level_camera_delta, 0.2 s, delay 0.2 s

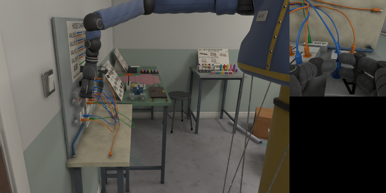R -284 363 1071, -15 99 -1, 5 0 -100, 3, tips 0 -14 159, 15 11 161, -15 13 162. Base. Camera 606, 0 32 95, 100 -1 0

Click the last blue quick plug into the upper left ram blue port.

R488498499499501501497t500519487i500485491m500482489 B500500500
